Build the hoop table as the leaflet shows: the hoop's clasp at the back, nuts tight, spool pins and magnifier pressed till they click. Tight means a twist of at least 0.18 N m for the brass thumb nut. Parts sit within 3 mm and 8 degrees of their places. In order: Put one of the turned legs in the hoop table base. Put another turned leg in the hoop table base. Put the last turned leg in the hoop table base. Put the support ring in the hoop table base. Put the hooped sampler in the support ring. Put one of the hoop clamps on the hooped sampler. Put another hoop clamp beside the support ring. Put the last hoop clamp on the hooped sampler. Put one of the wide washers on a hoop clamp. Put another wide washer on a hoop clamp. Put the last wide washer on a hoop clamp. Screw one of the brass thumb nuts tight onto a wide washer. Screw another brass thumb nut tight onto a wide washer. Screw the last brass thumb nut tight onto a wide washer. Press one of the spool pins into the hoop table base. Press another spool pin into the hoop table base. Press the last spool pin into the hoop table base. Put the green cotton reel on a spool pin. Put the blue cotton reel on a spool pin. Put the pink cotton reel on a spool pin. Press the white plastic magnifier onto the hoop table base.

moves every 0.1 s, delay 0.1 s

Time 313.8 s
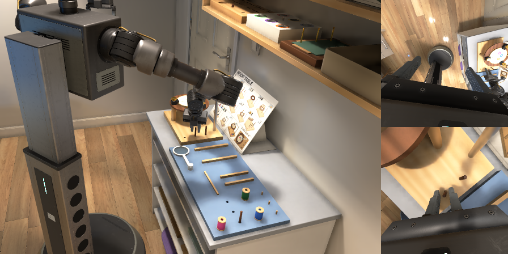C530 R520718617507594534598500481022e543629541 L400610677500600500599500487110e337528677

hold
R501485497
R502472491
R507475474
R511486457
R513495445
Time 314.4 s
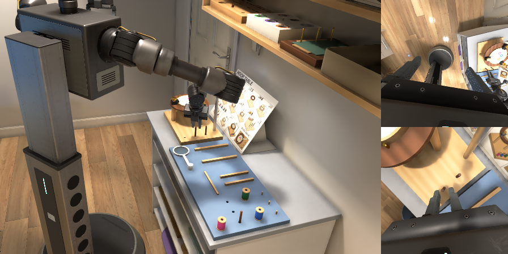C530 R521710612507594534598500481022e545624536 L400610678500600500599500487110e337528677

R514498443
R515500444
R514500445
R513500445
R514499445
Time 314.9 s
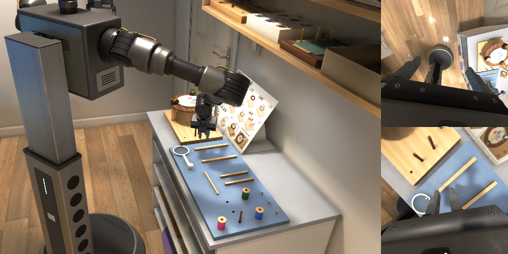C530 R529709583507594534598500481022e542612508 L400610677500600500599500487110e337528677

R515499444
R514500444
R514500444
R514500444e485473476 Le500501500
R514499445
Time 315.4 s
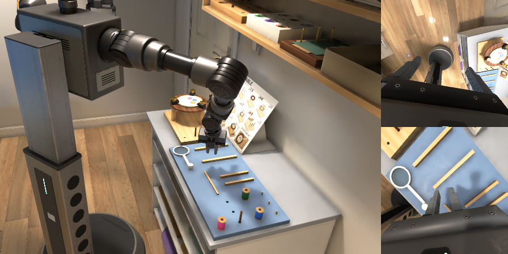C530 R537709554506594534598500481022e536595489 L400610677500600500599500487110e337528677

R514499445
R514500443
R514500444
R514500444
R514500445
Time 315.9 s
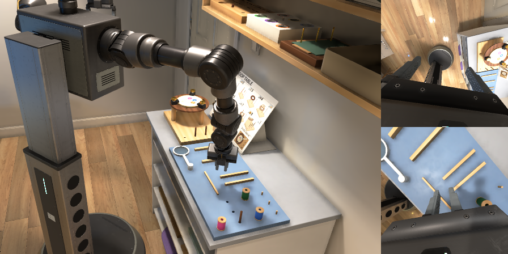C530 R545708525506594534598500481022e529584481 L400610677500600500599500487110e337528677

R514500444
R514500445
R514500445
R513500447e498507497
R512500452
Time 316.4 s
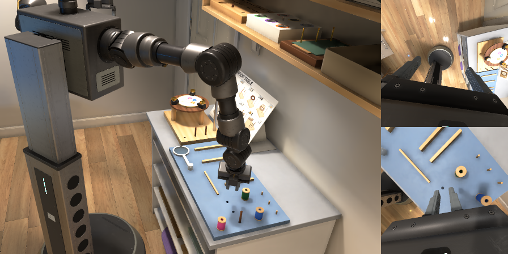C530 R553708496506594534598500481022e528582480 L400610677500600500599500487110e337528677

R510500459
R508500469
R506499479
R503500490
hold
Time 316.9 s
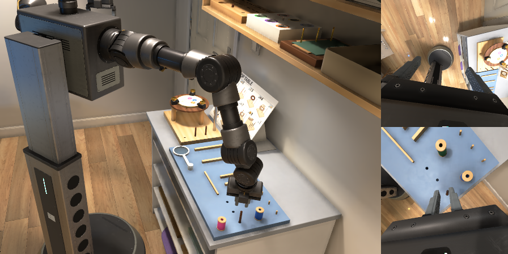C530 R559708477506594534598500482022e528589479 L400610677500600500599500487110e337528677

hold
hold
hold
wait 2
R500509499e507514507
R500518499e512527515
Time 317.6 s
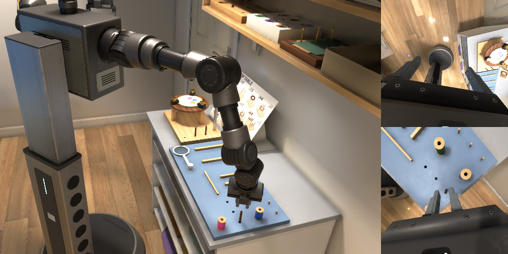C530 R559708476507594534598500481022e528589479 L400610677500600500599500487110e337528677

R501522500499500500500e514532517
R501521500e510532516
R500518500e506528512
R499513500
R499506500
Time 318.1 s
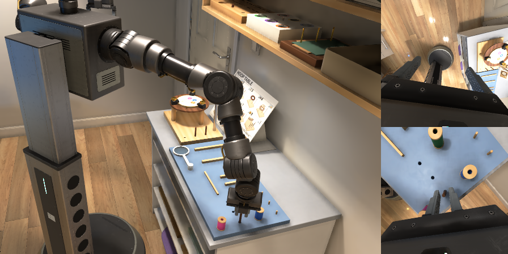C530 R559719475506594533598500481022e533604487 L400610677500600500599500487110e337528677

hold
hold
hold
R500500500501500500478
hold
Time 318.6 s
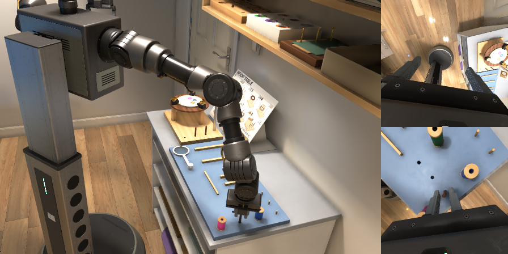C530 R559720475507594533598500481022e534606488 L400610677500600500599500487110e337528677

R500500500500500500500
hold
hold
hold
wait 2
R500485499
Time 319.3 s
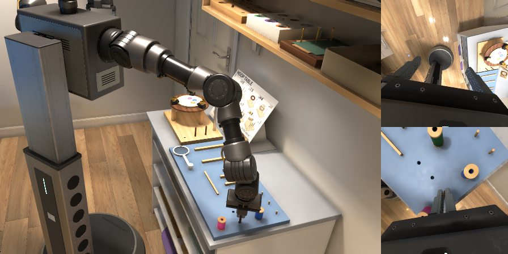C530 R559720475507594534598500481006e534607488 L400610677500600500599500487110e337528677

R499470499e494455484
R498459503e490443483 Le500499500
R496459510
R491471526
R486486542
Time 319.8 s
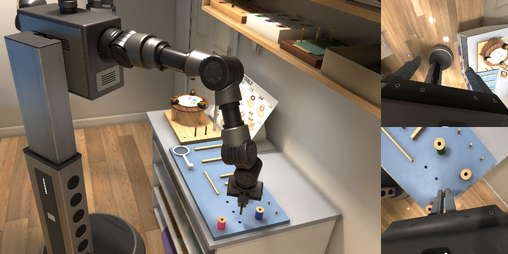C530 R559705476507594533598499481006e530586482 L400610677500600500599500487110e337528677

R483496550
R482499551
R482500551
R481501552
R481501551
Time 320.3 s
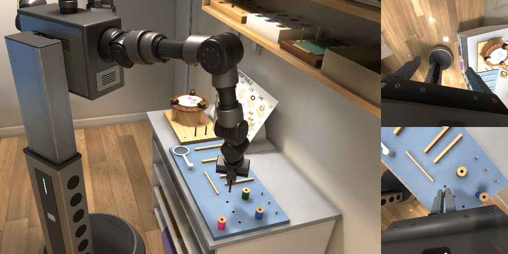C530 R550702501507594533598500481006e529575483 L400610677500600500599500487110e337528677

R481501551
R482500551
R482501551
R482501552
R481501552
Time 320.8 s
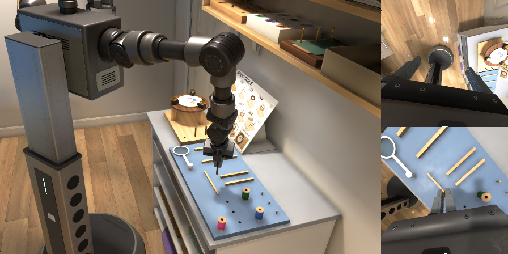C530 R539702528507594533598500481006e530577484 L400610677500600500599500487110e337528677

R481501552
R481501552
R482500551
R482501551
R482501552
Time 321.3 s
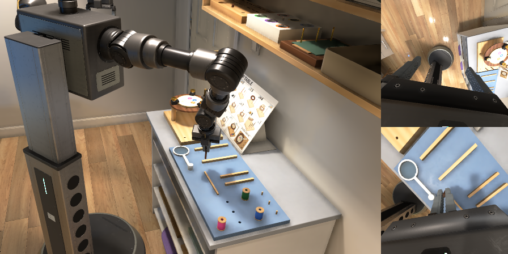C530 R529703555507594534598500481006e535591489 L400610677500600500599500487110e337528677

R482501552
R481501552
R481501551
R482501551
R482501551
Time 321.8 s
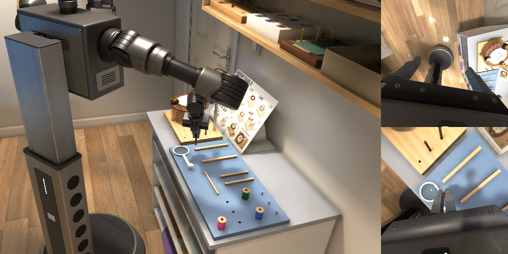C530 R518703582506594534598500481006e541615505 L400610677500600500599500487110e337528677

R482502551e506532562
R483503549
R485508542
R487514532
R492517519
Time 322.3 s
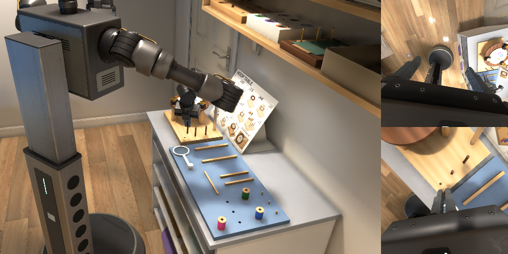C530 R509705607506594534598500481006e542631535 L400610678500600500599500487110e337528677

R496516509
R499510502
hold
hold
hold
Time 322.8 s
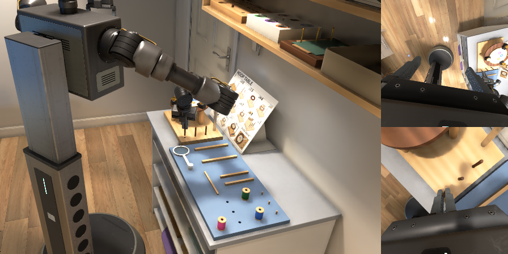C530 R507712612507594534598500481006e539637540 L400610677500600500599500487110e337528677

hold
hold
hold
R501503499
R500507499
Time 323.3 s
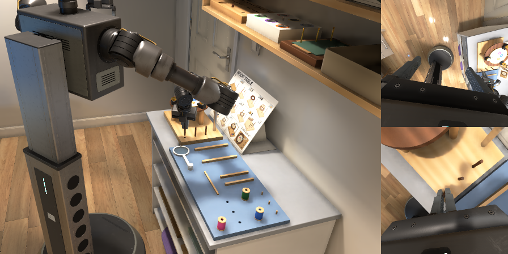C530 R507712612507594534598500481006e539637540 L400610677500600500599500487110e337528677

R500508499
R500506499
R500505500
R500504500
R500503500
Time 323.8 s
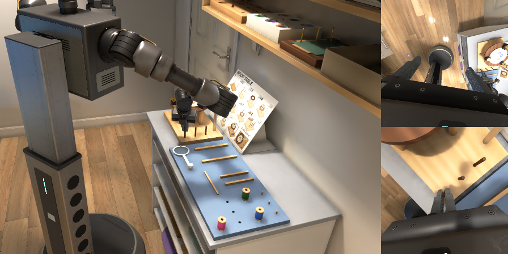C530 R507715612507594534598500481006e538639538 L400610677500600500599500487110e337528677

hold
hold
R500504499
R500508499
R500510499
R500509500
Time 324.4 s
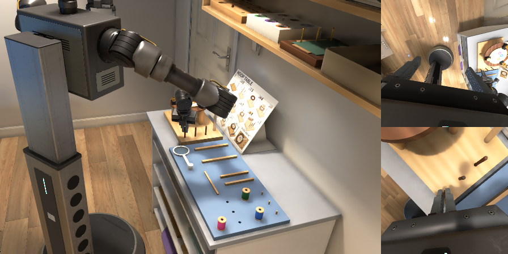C530 R507717612507594534598500481006e538640538 L399610677500600500599500487110e337528677

R500509500
R500510500
R500508499
hold
hold
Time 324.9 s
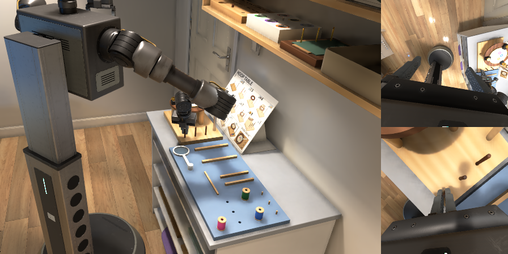C530 R507719612507594534598500481006e537641537 L399610677500600500599500487110e337528677

hold
R500503499
R500500499
R500499499
hold
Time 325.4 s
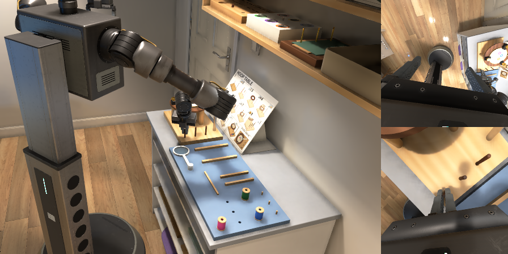C530 R507719612507594534598500481006e537641537 L400610677500600500599500487110e337528677

hold
R500499499500500500516
hold
hold
R500499500
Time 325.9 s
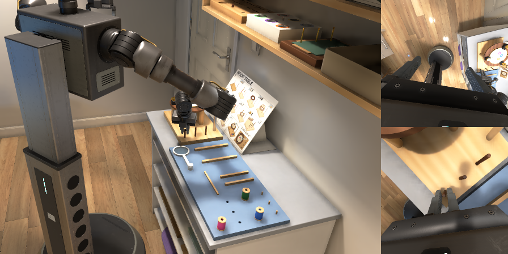C530 R507718612506594534598500481021e537640537 L400610677500600500599500487110e337528677

hold
hold
R503489493500500500519
R508479484
R517481469
R523492457
